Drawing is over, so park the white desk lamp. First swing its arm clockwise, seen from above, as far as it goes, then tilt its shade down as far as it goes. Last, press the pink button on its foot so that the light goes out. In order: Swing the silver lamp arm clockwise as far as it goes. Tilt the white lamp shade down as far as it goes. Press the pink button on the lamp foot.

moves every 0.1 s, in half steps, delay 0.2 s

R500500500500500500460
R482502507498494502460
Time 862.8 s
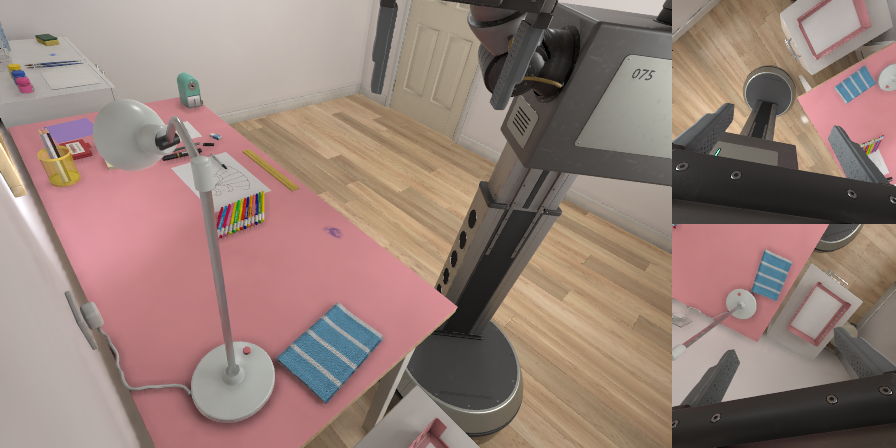C540 R528532338500600500600500494110e533466402 L627514345500600500400500506110e684457390

R452506515497484505460e495498524
R426510524494474507460e490498537
R410512529492468509460
R404512532492466509460
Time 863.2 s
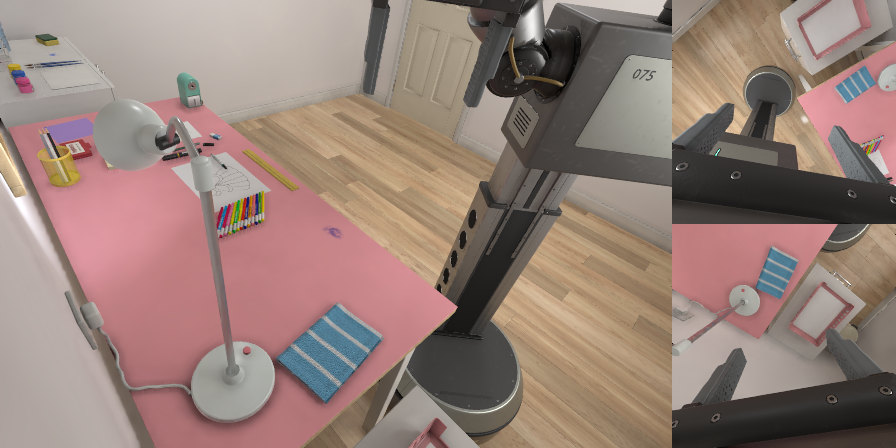C540 R520533340497600498600503504078e532466405 L627514345500600500400500506110e684457390

R402514529492466511460
R402516529492466511460
R405516528492466511465
R406514530494466511500
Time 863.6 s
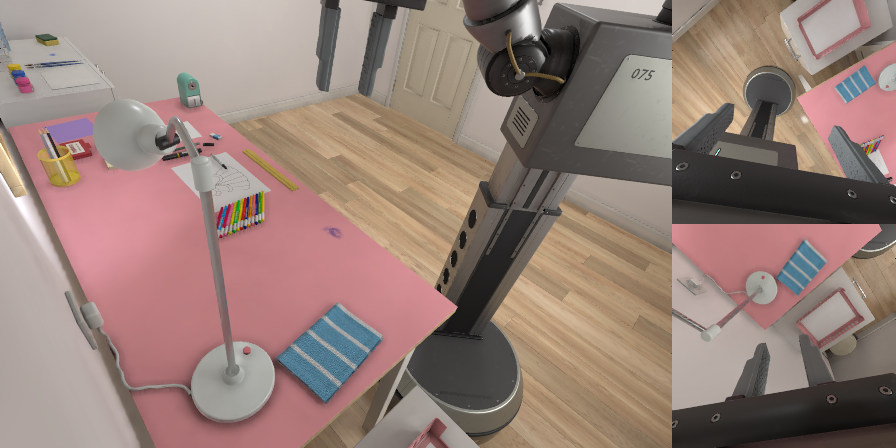C540 R501536346493599491596509527021e525469414 L627514345500600500400500506110e684457390

R404514530491466513500
R404516530491466513500
R404518530492466511500
R405518528494466511500
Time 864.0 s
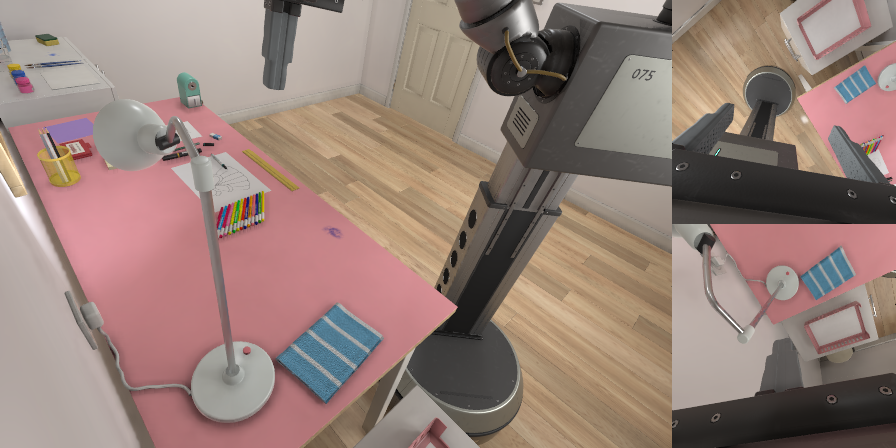C540 R482539352489598483586518548000e519474420 L627514345500600500400500506110e684457390

R405520528492466511500
R405520528492466511500
R407520528492468511500
R409520528492468511500
